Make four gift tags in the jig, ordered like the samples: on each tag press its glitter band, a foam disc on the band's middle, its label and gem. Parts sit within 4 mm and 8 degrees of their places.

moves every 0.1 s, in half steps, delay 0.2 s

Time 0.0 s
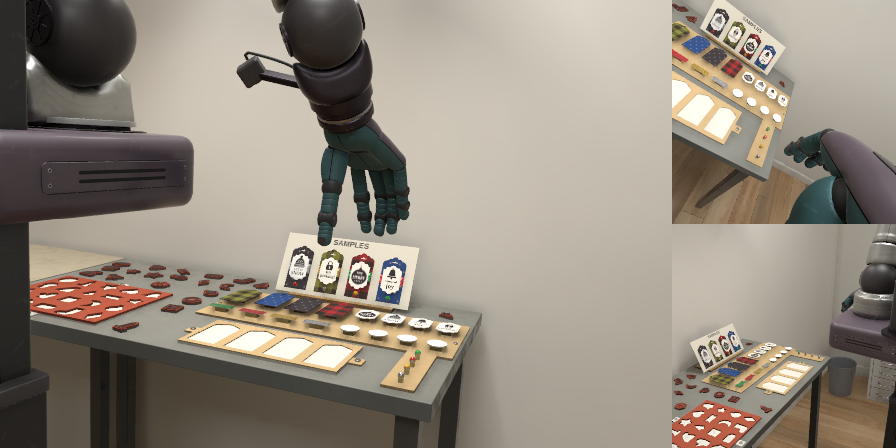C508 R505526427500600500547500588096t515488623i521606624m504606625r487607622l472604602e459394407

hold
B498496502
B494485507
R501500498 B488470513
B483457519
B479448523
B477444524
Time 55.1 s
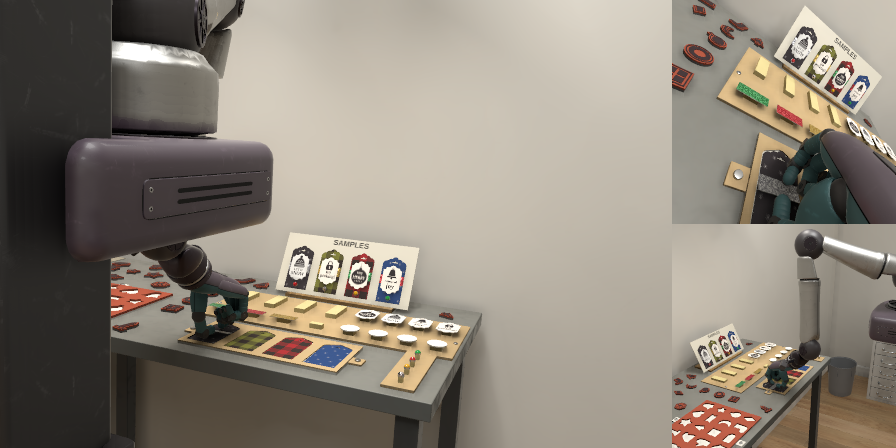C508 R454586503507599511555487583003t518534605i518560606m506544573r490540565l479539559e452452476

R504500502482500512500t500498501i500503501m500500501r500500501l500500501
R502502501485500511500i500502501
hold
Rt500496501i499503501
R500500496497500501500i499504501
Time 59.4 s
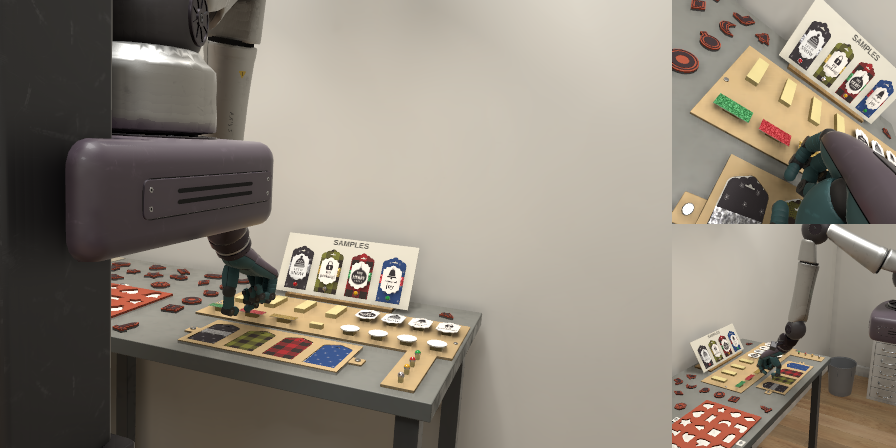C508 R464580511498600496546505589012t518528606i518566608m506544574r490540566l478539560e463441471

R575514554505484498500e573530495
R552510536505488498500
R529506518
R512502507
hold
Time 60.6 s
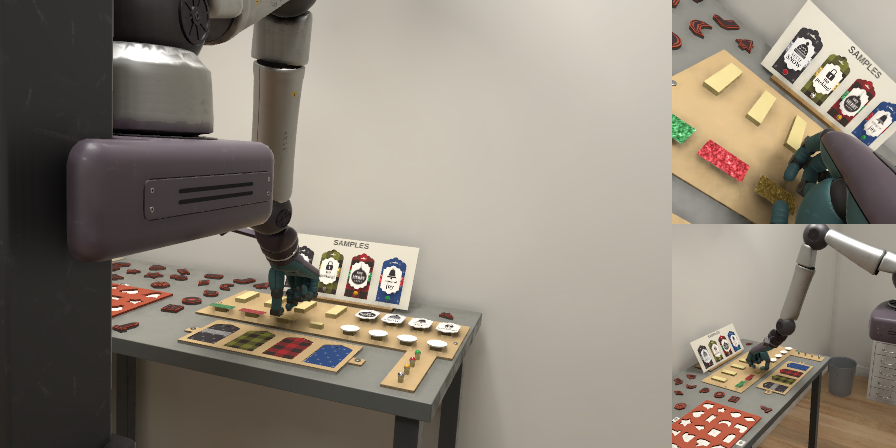C508 R480583524500600500535500593011t518528606i518566608m506544574r490540566l478539560e479447471

hold
R501502498
hold
Rt500504500i500496499
Rt500501500i500497499r500500499l501500499
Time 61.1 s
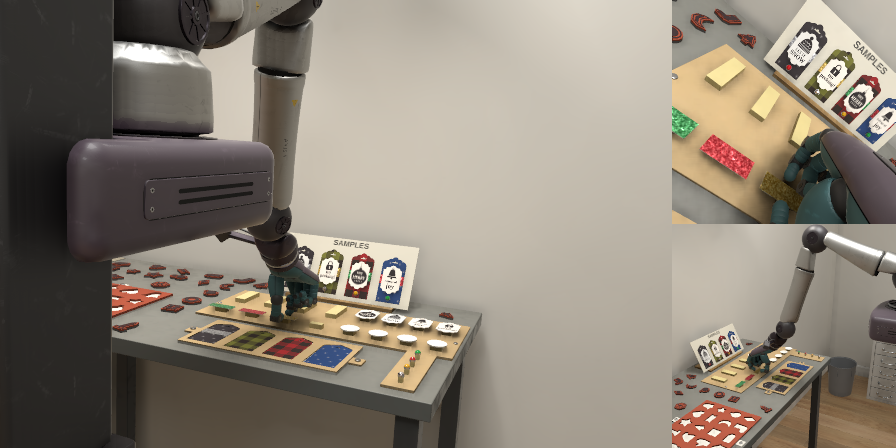C508 R480585524500600500536500593011t518528606i518566608m506544574r490540566l478539560e480450471

Rt500503500i500497500r499500500
Rt500500499i500499499
Rt500503499i501496499m500500498r500500498l500501498
Rm500500497r500500497l500500498
Rm500500497l500500497
Rt500503499i500497499m500500497r500500497l500500497
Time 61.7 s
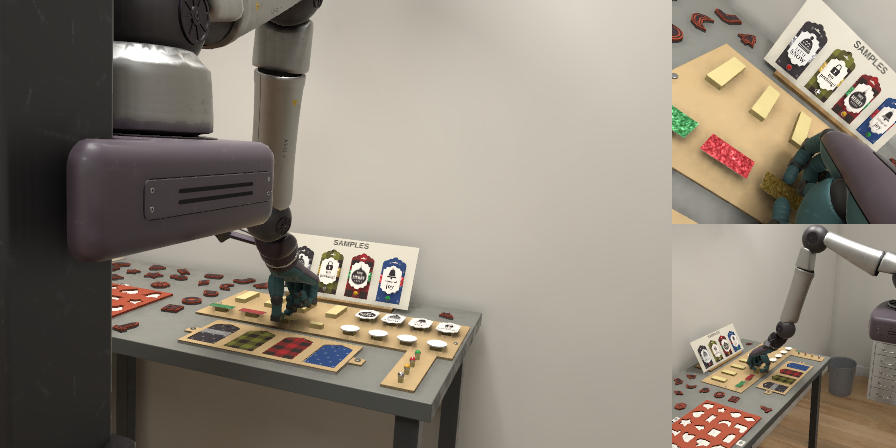C508 R480585524500600500536500593006t518531606i518561607m506544573r490540565l479539558e480450471

Rt500504499m500500497r500500497
Ri500496499m500500497l501501498
Rm500500497r500501498
R501498498t501503499r500501498l500501498
Rt500502499i500497499l500501499
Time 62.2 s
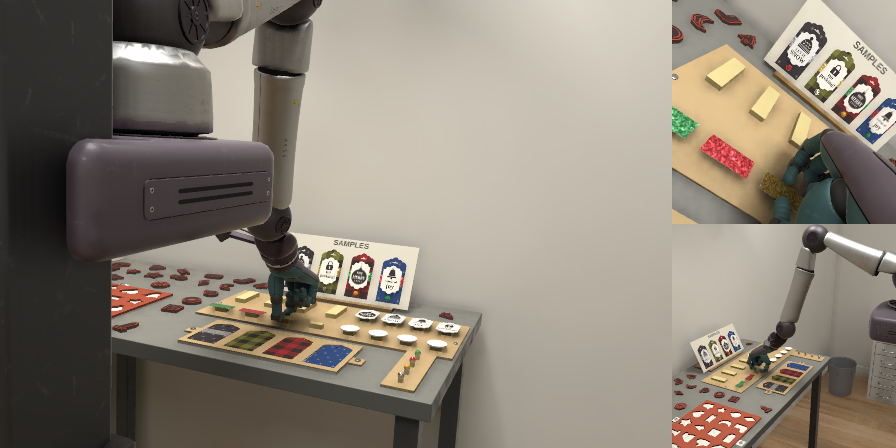C508 R480585524500600500536500593005t517532606i518561608m506544568r490540561l479540555e480449471

R501496498t500501499i500498499
R501494498i500499499m500500501r500500501l500500501
R501490498m500500503r500500502l500499502
R500486496t501500500r500500503l500499503
R494480483i500499500m500500503
R487474462499502502500t500499500m500500502r500500502l501500502
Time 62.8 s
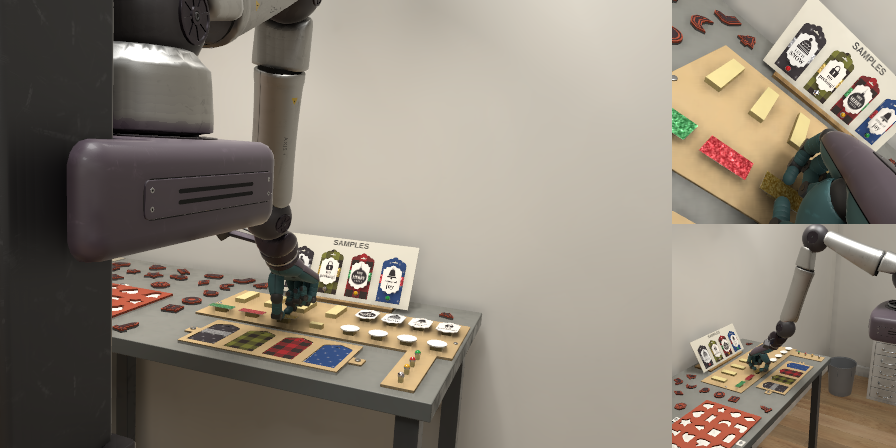C508 R480584524500600500536500593005t517532606i518561608m507544568r490541561l478540555e479449471

R474474431499504502500m500500502
R463482401m500500502r500500502
R454500380500506500500l500500501
R451516376500506500500
R462526398t500501500
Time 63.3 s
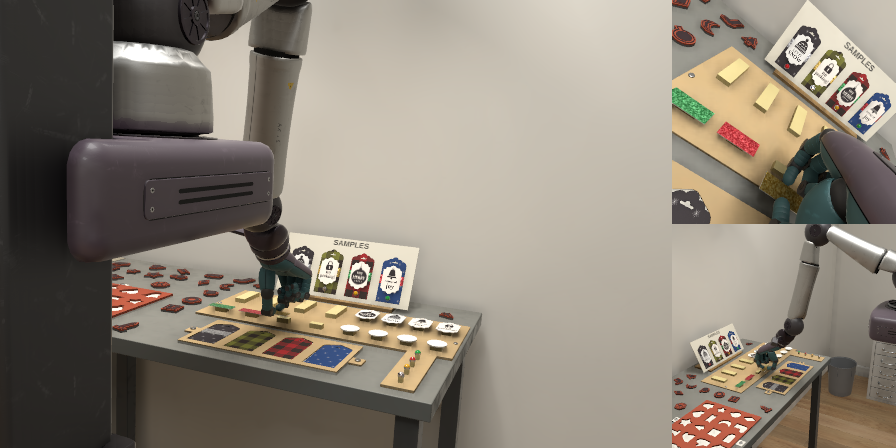C508 R476581514500600500537500593006t517531606i518561608m507543572r490541564l479540557e480444469

R473530429500504500500r500500499
R484522459m500500499
hold
hold
Rm500500501
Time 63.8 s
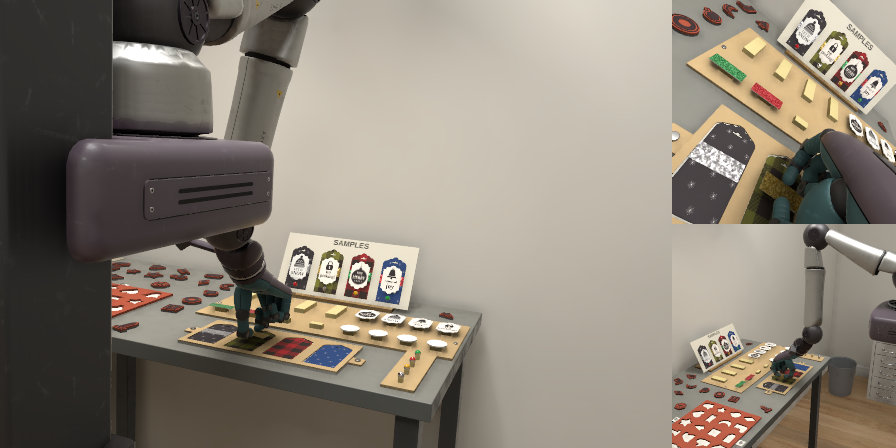C508 R470585497500600500540500592006t518532606i518561608m507543572r490541564l479540558e480447471

Rr500500501
hold
R503500499
R503504499
hold
R503504499
Rt500498500i500502500
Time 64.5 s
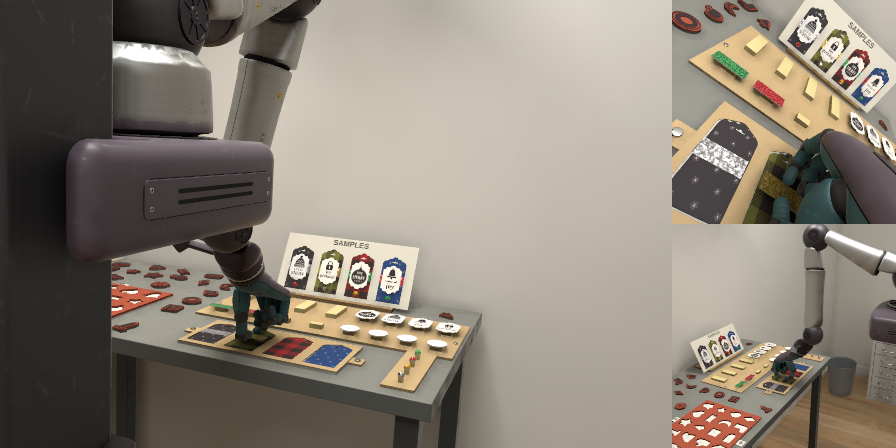C508 R470586497500600500540500592005t518532606i518561608m507543572r490541564l479540558e480448471

Rt500495501i500504500
hold
Rt500498500i499504500m500500501l500500501
Rr500499501
Rm500500502
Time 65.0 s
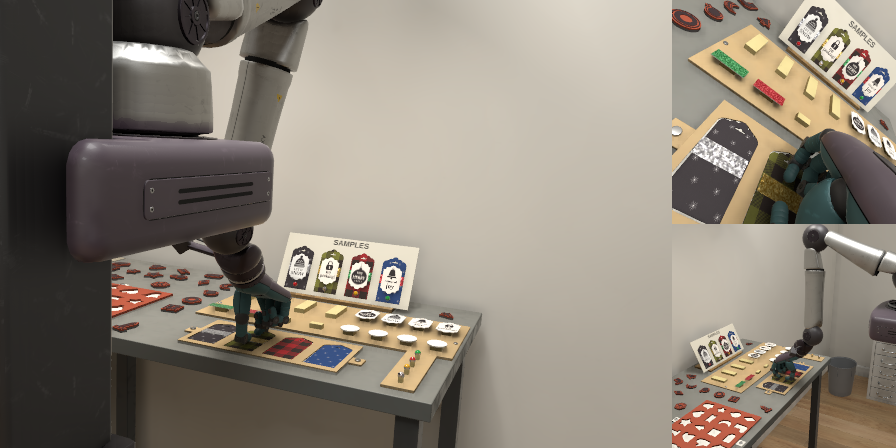C508 R470586497500600500540500592012t517528607i518564608m507543572r490541564l479540558e480449471

Rr500500501l500499501
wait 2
R502496496497502501500
R499494493495502502500
R492494482490500504500
R486496471486500507500
R488502471
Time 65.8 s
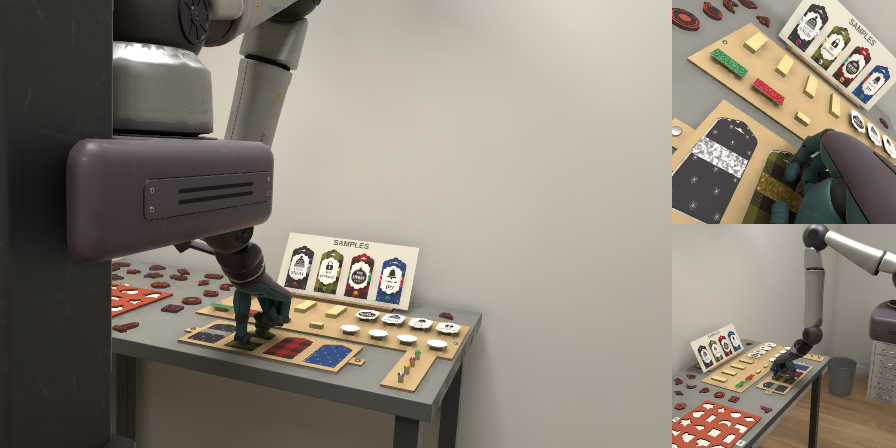C508 R470586497499600498541502591012t518528606i517566608m507543574r490541566l478539560e480448471

R493508480
R497514490
R500516496
Ri500500501
hold
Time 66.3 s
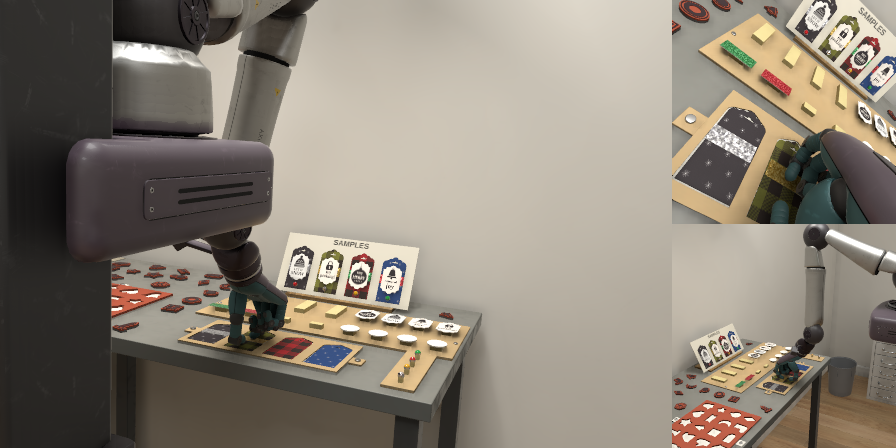C508 R468587493497600493541507591011t518528606i518566607m507543574r490541566l478539560e479447471

hold
R498498495i499501503
R497486497i499502504
R490470513497498501500
R482460538500498500500
R467458575503496497500i500500499e449462499
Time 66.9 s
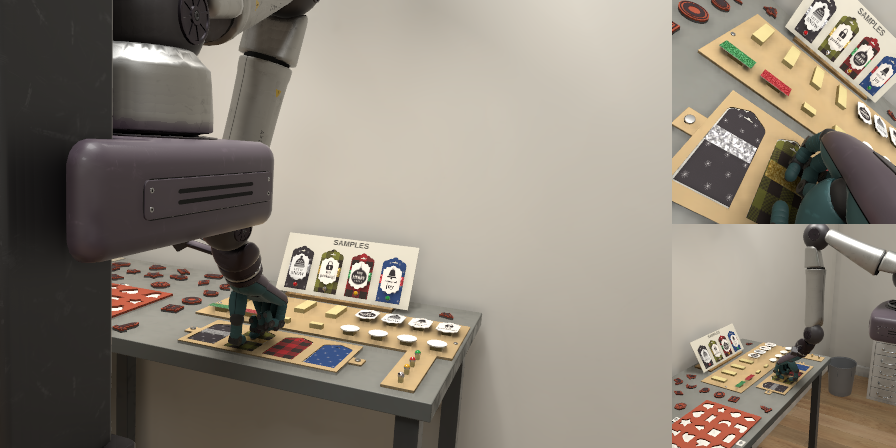C508 R468586493496600494541507591011t518528606i517565608m507543574r490541566l478539560e480447471

R453466604505496498500i500499499
R444478626508496497500i500499499
R441488634507496499500
R441498636508496497500
R444506633508496497500
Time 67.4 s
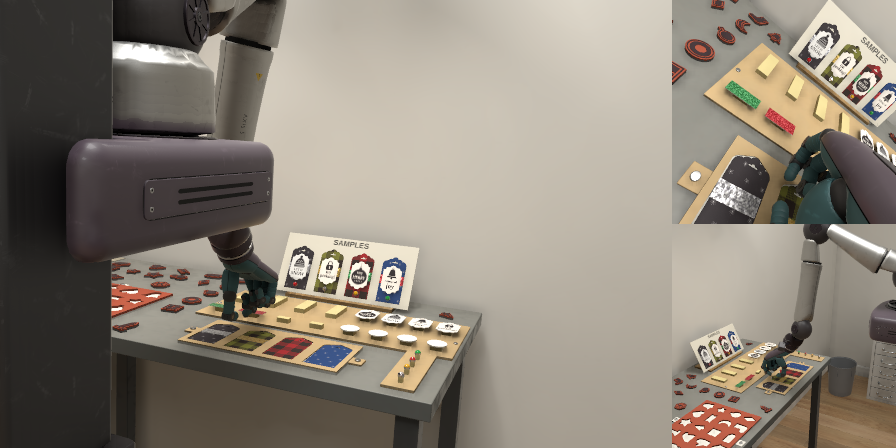C508 R462580508498600495539505592012t517528606i517566608m507543574r490541566l478539560e470441471

R450510613507496499500
R460512587507496499500
R477508551
R490504524
hold
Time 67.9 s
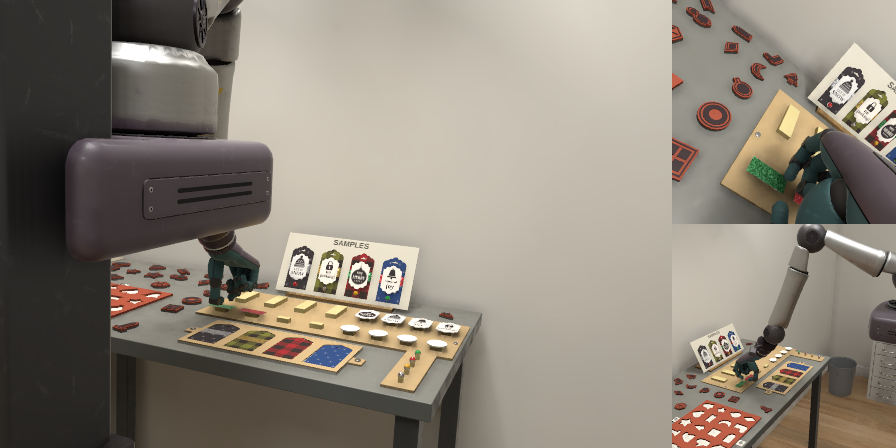C508 R451581532499600499536501593012t517528606i517566608m507543574r490541566l478539560e453447474

hold
hold
R501508498
R501516498
R501518498
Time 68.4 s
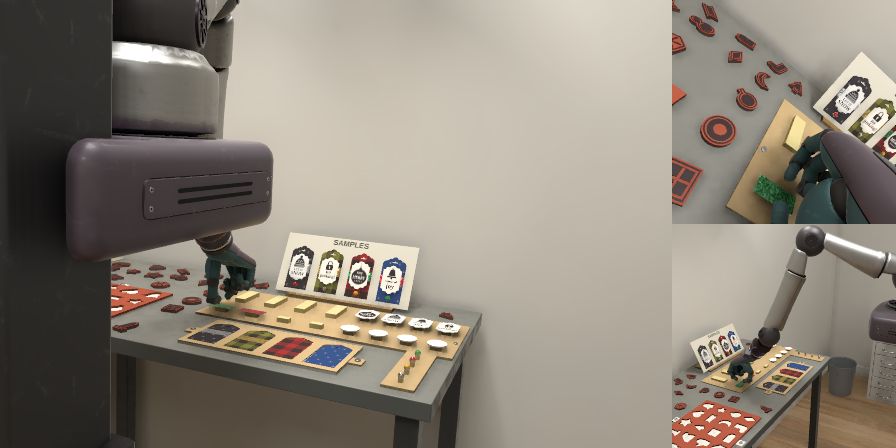C508 R449582536500600500536500593012t517528606i517566608m507543574r490541566l478539560e451449475

R501516498499498497500
hold
R501506498
R501502498500500500500
hold
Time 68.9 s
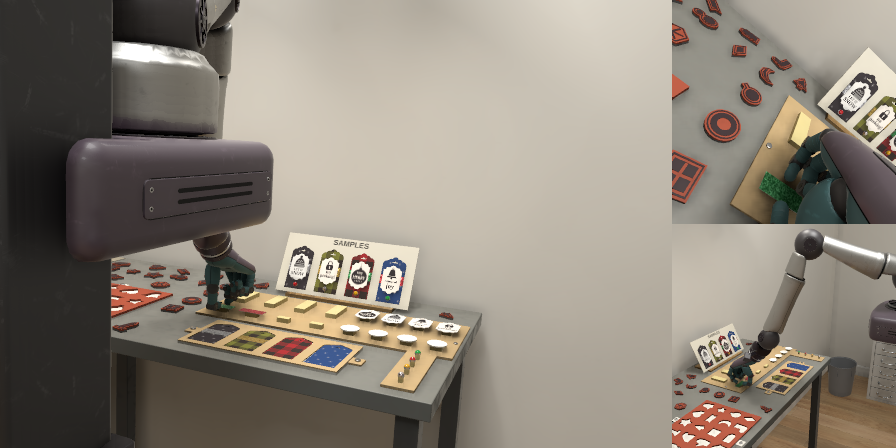C508 R449585536501600500535500594012t517528606i517566608m507543574r490541566l478539560e450452476

hold
Rt500504500i501496500
Rt500502499i501497498m500500499
Rt500504500i500497500m499500500
Rt500501499i500498499
Rt500502499i500497499m500500498r500500498l501501498
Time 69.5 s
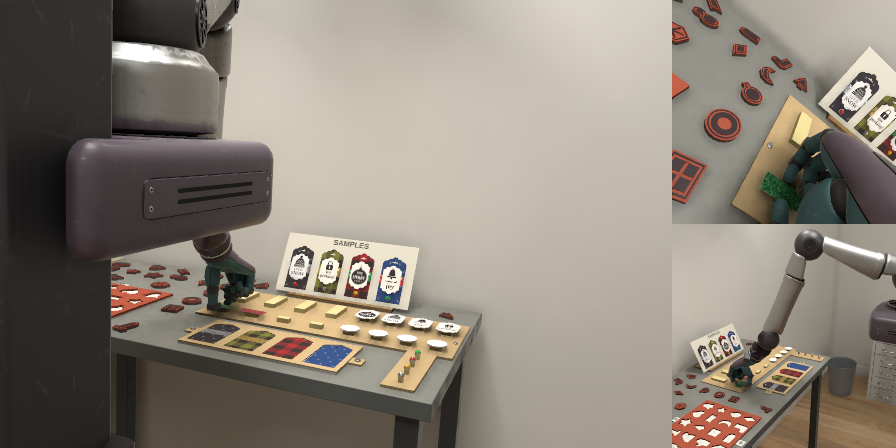C508 R449586536500600500535500594008t517530606i518563608m507543574r490541566l478539560e450452476

Rt500502499m500500497r500500497
Rt500503499i500497499m500500497l501500497
Rm500500497r500500497l500500498
R503498497t500503499i500497499m500500497l500500498
Rr500501498l500501498
R503496499m500501498r499501498l500501498
